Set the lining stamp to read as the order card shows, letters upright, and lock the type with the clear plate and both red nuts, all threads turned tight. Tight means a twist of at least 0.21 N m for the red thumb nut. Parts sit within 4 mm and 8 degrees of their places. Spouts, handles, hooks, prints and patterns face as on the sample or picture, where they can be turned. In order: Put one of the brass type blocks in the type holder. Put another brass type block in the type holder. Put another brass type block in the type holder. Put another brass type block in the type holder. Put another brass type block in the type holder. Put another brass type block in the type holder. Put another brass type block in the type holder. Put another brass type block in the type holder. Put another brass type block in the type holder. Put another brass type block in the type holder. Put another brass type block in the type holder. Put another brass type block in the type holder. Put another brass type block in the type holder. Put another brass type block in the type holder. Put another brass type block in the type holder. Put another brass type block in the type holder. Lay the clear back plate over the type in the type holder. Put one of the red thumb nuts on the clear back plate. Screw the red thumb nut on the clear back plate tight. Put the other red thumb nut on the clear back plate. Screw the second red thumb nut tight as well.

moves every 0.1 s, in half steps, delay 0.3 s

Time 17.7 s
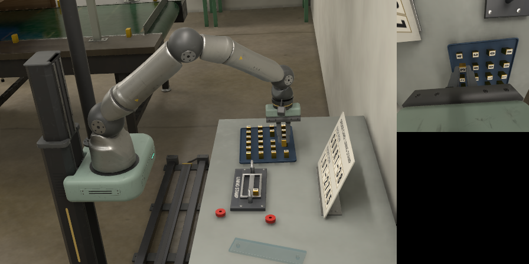C527 R552726665500600500400500509015e480623633

R456500407500502503500e456482456
R454500408500502500500e454482461
R456498410500502500500
R456502410500502500500
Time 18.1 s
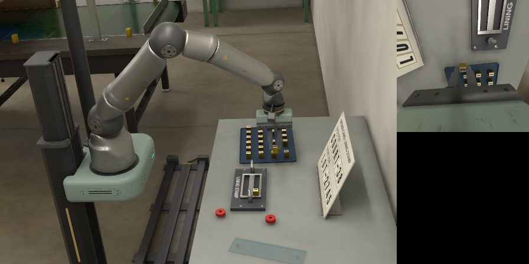C527 R542723646500600500400500510015e469616624

R457504408500502500500
R457504411499504501500e463494469
R465508428e472498471
R474512450
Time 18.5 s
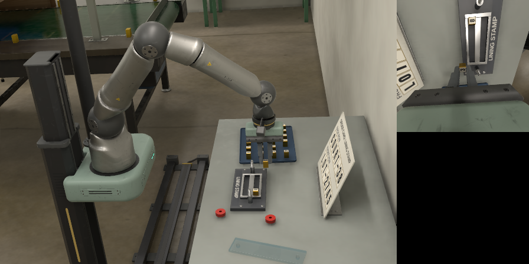C527 R532723625500600500401500511015e459612616

R487514474
R495512489
hold
hold
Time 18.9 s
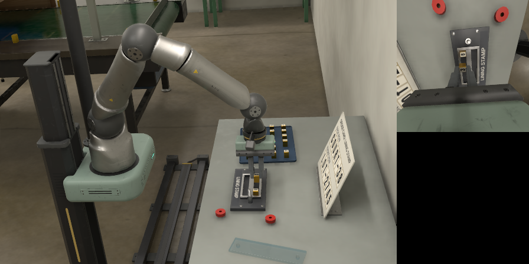C527 R525725609500600500401500513015e452612610

hold
R500512500
R500524500
R500528500
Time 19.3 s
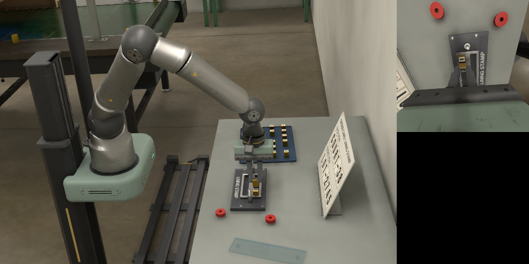C527 R524726608499600500401500513015e453612609

R500522500
R501518499
R499514499
R500508500
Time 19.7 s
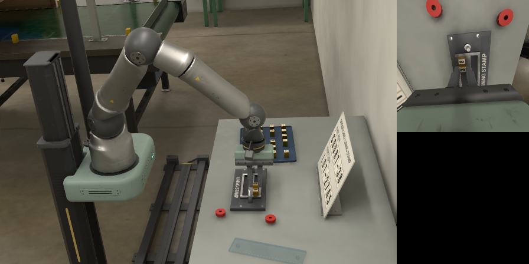C527 R524731608499600500401499513015e455614608

R500502500
hold
hold
R500502500501500499510
